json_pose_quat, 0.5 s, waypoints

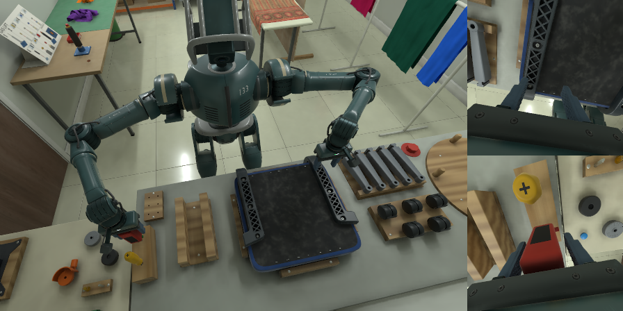R 462 -412 164, 1 0 -100, 6 -100 0, 66. L 365 326 222, 0 0 -100, 1 -100 0, 60. Base. Camera 771 -80 968, -57 8 -82, 18 98 -3
{"right": {"position": [0.462, -0.412, 0.164], "rotation": [0.000, 1.000, 0.031, 0.003], "gripper": 0.066}, "left": {"position": [0.365, 0.326, 0.222], "rotation": [0.000, -1.000, -0.003, -0.001], "gripper": 0.060}, "base": [0.000, 0.000, 0.000]}

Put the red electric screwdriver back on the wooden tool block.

{"right": {"position": [0.457, -0.404, 0.262]}}
